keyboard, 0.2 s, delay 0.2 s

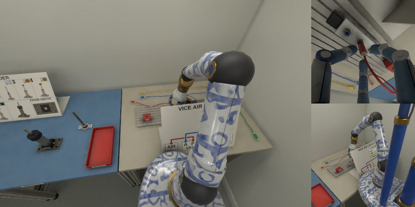R 123 624 490, -16 98 -8, -91 -18 -37, 29, tips 0 -21 146, 20 12 147, -19 12 147. Base. Head -8 50. Camera 734, 0 77 64, 100 0 0

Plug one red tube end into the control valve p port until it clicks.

> r1 x2
